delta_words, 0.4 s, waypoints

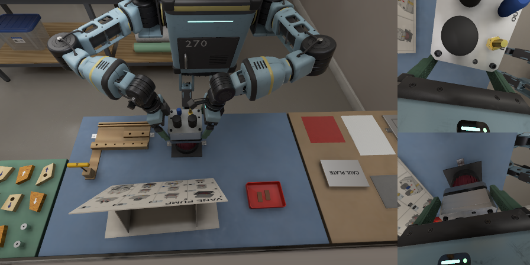R -114 663 438, 28 96 0, -5 1 100, 108. L 32 661 446, -25 97 -1, -7 -1 100, 107. Base. Camera 1643, 2 85 52, 100 -2 0

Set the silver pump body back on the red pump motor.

R right 9 up 1 away 2 tipright 2 close 5 L left 9 up 2 away 2 tipleft 2 close 6 B500500500
